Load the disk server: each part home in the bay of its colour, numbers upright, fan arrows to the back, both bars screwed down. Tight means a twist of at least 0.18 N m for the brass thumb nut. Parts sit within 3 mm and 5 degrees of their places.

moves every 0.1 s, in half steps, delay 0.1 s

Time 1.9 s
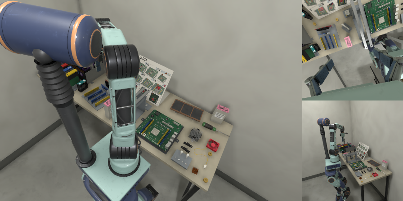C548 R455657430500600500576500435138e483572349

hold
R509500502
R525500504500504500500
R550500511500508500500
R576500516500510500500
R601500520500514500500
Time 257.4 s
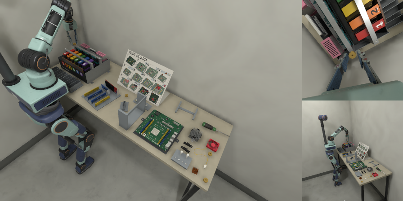C548 R351706596500600501425500434035e378604518

R500500500498442499500
R503502500498414499500
R500502500500394500500e524518501
R500500500500388500500
R501500498500386500500
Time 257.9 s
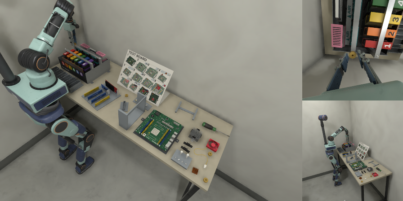C548 R351706596500600500487500401035e381607519

R500500500500384500500e524520501
R500500500500386500500
R500500500500384500500e522522502
R498500499500386500500
R500502500500388500500
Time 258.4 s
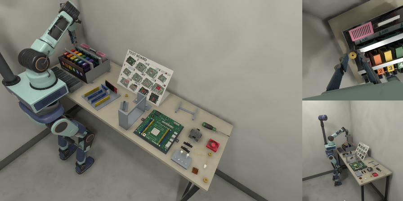C548 R351706596500600500582500443035e387612519

R500502500500386500500e518522504
R500500500500386500500
R500500500500386500500e514520501
R500500500501386498500
R500502500501384498500e514520501
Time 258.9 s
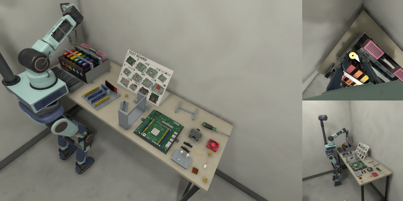C548 R351706596500600500589500546035e391617520

R500500500500386500500
R500500500500386500500
R500500500500386500500e510520500
R501500498500386500500
R500502500500386500500e509520502
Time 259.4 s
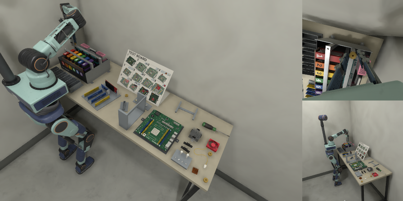C548 R351706596500600500500500600035e394622520

R498500499501386498500
R500502500501386498500e507516501
R502500501500384500500
R500500500500386500500e506518502
R500500500500388500500
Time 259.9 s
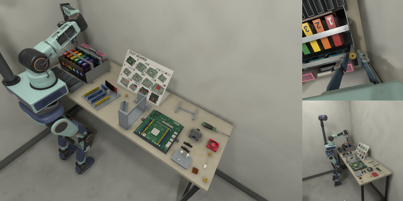C548 R351706596500600500411500547035e396627521

R500500500500404500500
R499500502500426500486
R500500500500458500500e503506500
R500500500
hold
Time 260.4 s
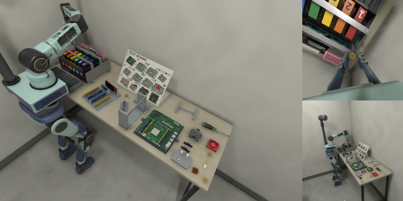C548 R351706596500600500402500481025e397629521

R498500499500500500500
hold
R498500499500504500494
R498500499500530500500
R498500499500560500500e501498498
R498500499500586500500
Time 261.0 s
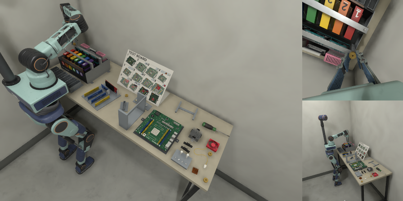C548 R351706596500600500400500497025e397629521

R498500499500604500500
R498500499500612500500e497488498
R498500499499616502500
R500500500499616502500
R498500499500614500500e494484498
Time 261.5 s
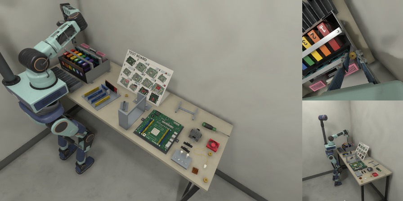C548 R351706596500600500444500583025e396626521

R498500499500614500500
R498500499500614500500
R500500500500612500500e491484498
R500500500500614500500
R500500500499616502500e491486498
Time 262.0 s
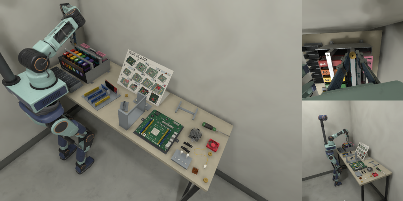C548 R351706596500600501547499588025e393621520

R498500499499614502500
R498500499500614500500e488482499
R498500499500616500500
R498500499499616502500
R498500499499616502500e487484497
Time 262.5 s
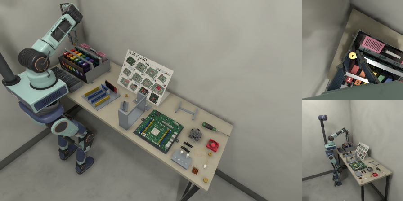C548 R351706596500600500600500499025e390616520

R498500499500616500500
R498500499500614500500e486482499
R498500499500614500500
R498500499500614500500
R498500499500616500500e482482496
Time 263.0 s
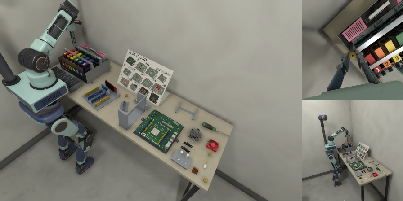C548 R351706596500600500545500411025e386611519

R497500500500616500500
R497500500502616501500
R497500500502612501500
R499500502500596500500e484490498
R499498502500572500500
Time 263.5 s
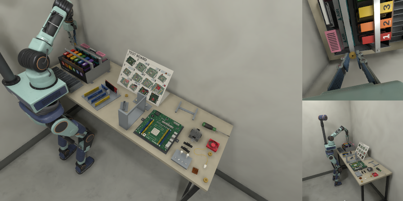C548 R351706595500600500444500417025e379605518

R499498502500540500500
R499498502500514500500
hold
hold
R499498502502498501510
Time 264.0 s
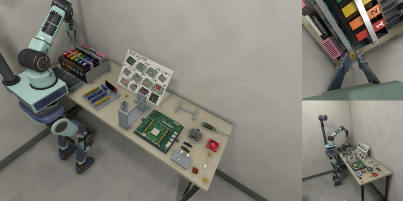C548 R351706595500600500424500435025e378605518

hold
hold
hold
R501502498500496500500
R501502498500474500500
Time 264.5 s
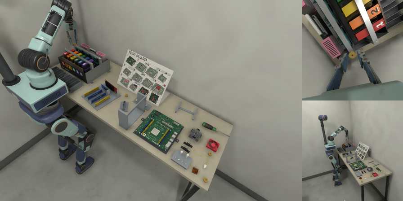C548 R351706596500600501425500434035e378604518

R500500500498448499500
R500500500498426499500
R500500500500410500500e522516502
R500500500500400500500
R502502501500398500500
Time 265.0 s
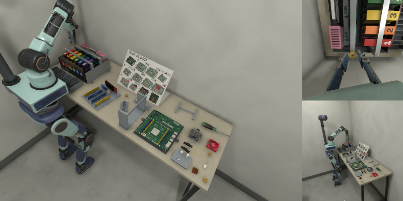C548 R351706596500600500478500402035e381607519

R500500500500398500500e522518502
R501500498500400500500
R500500500500398500500
R500500500500400500500e519518502
R498502499500400500500
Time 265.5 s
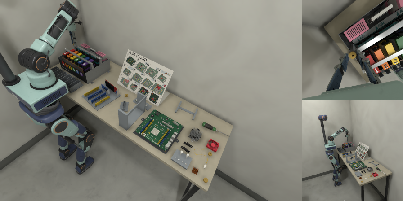C548 R351706596500600500568500426035e386611519

R500502500500400500500
R500500500500400500500e514518501
R500500500500400500500
R500500500500402500500e514520501
R500500500501402498500
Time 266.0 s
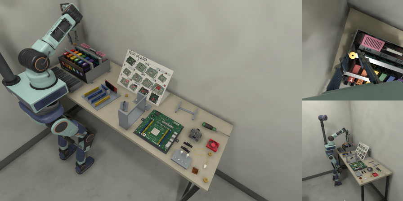C548 R351706596500600500599500513035e390616520

R500500500501416498500
R500500500500436500500
R500500500500466500500
R500500500500488500500
hold
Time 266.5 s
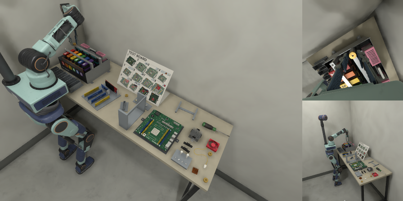C548 R351706596500600501576499565035e392619520

R500500500500502500481
hold
R500500500500500500500
hold
hold
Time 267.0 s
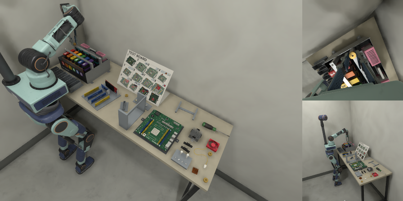C548 R351706596500600501576499565025e392619520

hold
R498500499500506500500e502504501
R498500499500538500500e500502500
R500500500499572502500
R500500500499586502500
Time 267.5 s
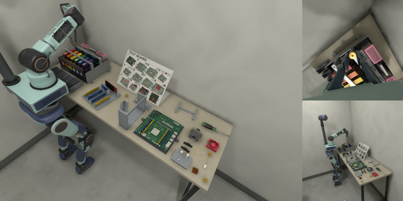C548 R351706596500600501587499549025e392619520

R500500500500588500500
R498500499500588500500e490486500
R500500500500590500500
R500500500499590502500
R500500500500586500500e491488498
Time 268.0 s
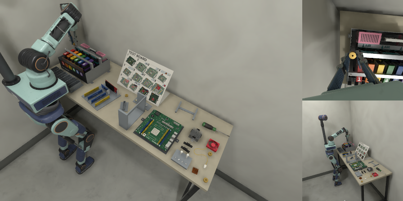C548 R351706596500600500594500467025e389615520

R500498500500572500500
R500498500500558500500
R500498500500550500500
R500498500500548500500
R500498500500548500500
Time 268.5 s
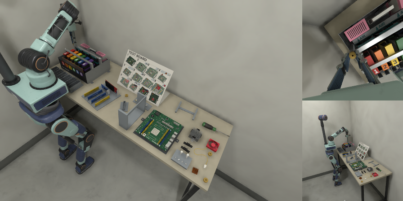C548 R351706596500600500559500419025e386612519

R500498500500548500500e494494498
R500498500500548500500
R500498500500546500500
R500500500500492500500
hold
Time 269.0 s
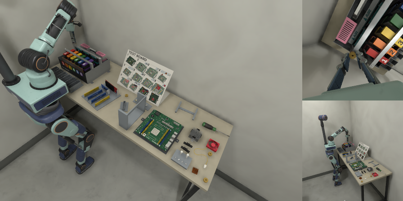C548 R351707596500600500523500403025e384609519

hold
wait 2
R500500500500508500500
R500500500500518500500
R500500500500524500500
R500500500500524500500
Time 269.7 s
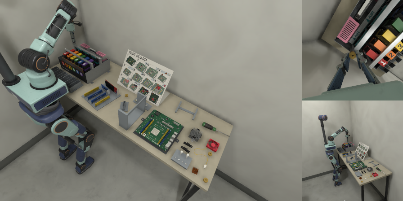C548 R351707596500600500528500404024e384609519

R500500500500516500500
hold
hold
R500500500500504500510
hold
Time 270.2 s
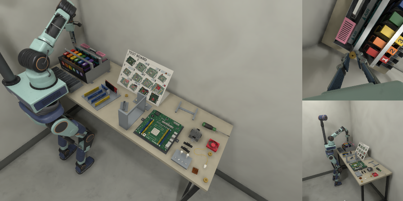C548 R351707596500600500519500402024e383609519

hold
hold
hold
hold
R500486500e504498498
R501472498e505492494
